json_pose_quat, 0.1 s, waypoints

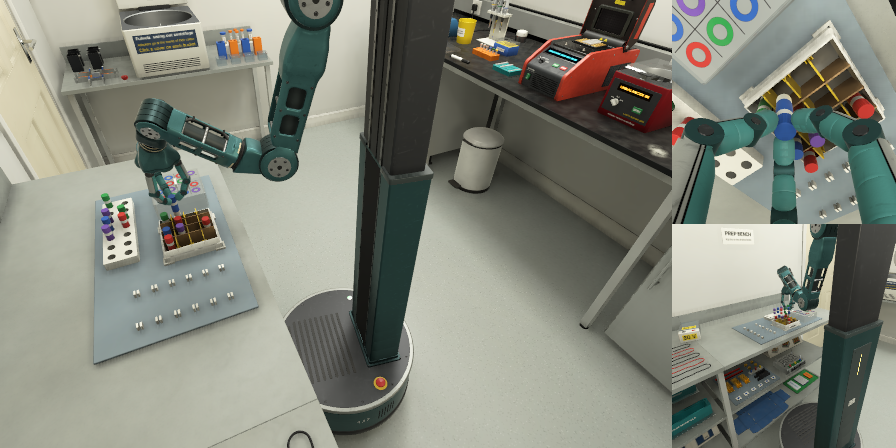R 441 -68 120, -1 0 -100, -51 86 0, 13, tips 0 -14 152, 14 8 152, -12 7 152. Base. Camera 238 793 705, -19 -73 -65, -97 25 0
{"arm": {"position": [0.441, -0.068, 0.120], "rotation": [0.003, 0.262, -0.965, 0.001], "gripper": 0.013, "thumb": [0.000, -0.014, 0.152], "index": [0.014, 0.008, 0.152], "middle": [-0.012, 0.007, 0.152]}, "base": [0.000, 0.000, 0.000]}

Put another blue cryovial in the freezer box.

{"arm": {"position": [0.441, -0.068, 0.092], "rotation": [0.001, 0.261, -0.965, 0.002], "gripper": 0.000, "thumb": [0.000, -0.007, 0.149], "index": [0.003, 0.002, 0.147], "middle": [-0.002, 0.001, 0.146]}, "base": [0.000, 0.000, -0.001]}
